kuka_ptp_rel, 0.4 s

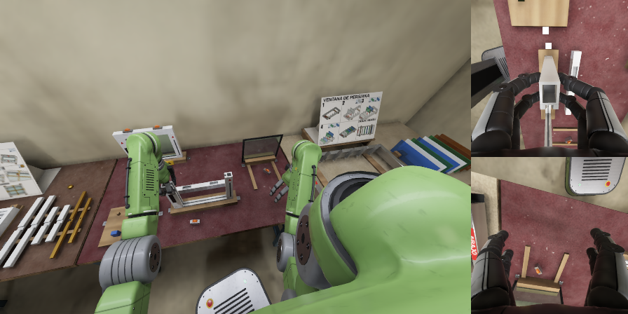R joints 40 -38 78 77 108 162 -23, 326 -406 161, 0 0 -100, 0 100 0, 126, tips 18 -74 147, 18 74 147, -18 74 147, -18 -74 147. L joints -15 4 74 35 120 148 -60, 543 70 207, 0 0 -100, 96 -27 0, 20, tips 19 17 146, 18 -19 145, -18 -18 146, -18 18 146. Torso joints 775. Base. Camera 103 -35 800, 60 -29 -75, -43 -90 0

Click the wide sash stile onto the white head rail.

R: PTP_REL {A1 0.03, A2 -0.08, A3 0.03, A4 0.07, A5 0.01, A6 0.00, A7 -0.03}
L: PTP_REL {A1 0.00, A2 0.04, A3 0.19, A4 -0.14, A5 -0.13, A6 0.15, A7 -0.12}
L: GRIP(25.3)
L: SET_thumb({thumb_x 0.0, thumb_y 13.2, thumb_z 4.4})
L: SET_index({index_x 0.0, index_y -18.5, index_z 5.4})
L: SET_middle({middle_x 0.0, middle_y -18.6, middle_z 5.5})
L: SET_ring({ring_x 0.0, ring_y 18.0, ring_z 5.8})
